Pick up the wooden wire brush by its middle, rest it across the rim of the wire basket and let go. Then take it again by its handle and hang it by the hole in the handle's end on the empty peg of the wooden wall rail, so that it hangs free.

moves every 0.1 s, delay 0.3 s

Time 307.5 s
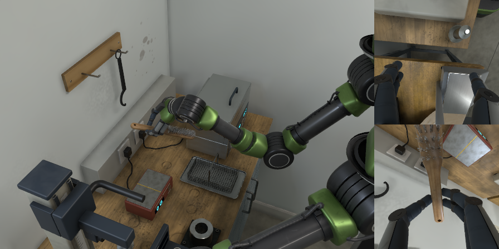C542 R466706481437577510515524404014t500485644i512516647m488516646e580711456 L443740290500600500592500461126t500575645i512426647m488426647e508668324

R479467505491518514500
R479467505491518515500
R480467505492517515500
R480468505493516514500
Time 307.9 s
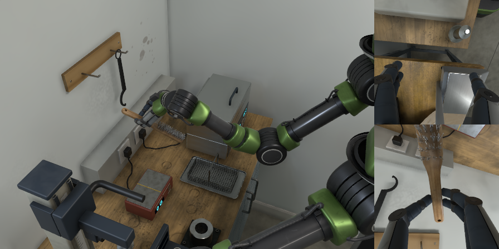C542 R458696483428568516491513401014t500485644i512516647m488516646e573705455 L443740290500600500592500461126t500575645i512426647m488426647e508668324

R480469506494513511500
R480472507495510508500
R486480506497506505500
R493489504
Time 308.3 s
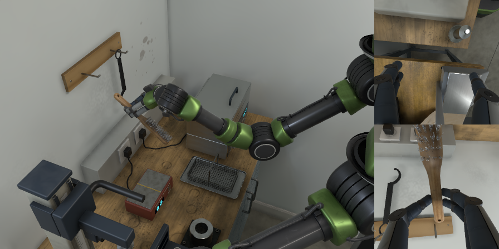C542 R449684485421556525469500405014t500485644i512516647m488516646e563696454 L443740290500600500592500461126t500575645i512426647m488426647e508668324

hold
hold
hold
hold
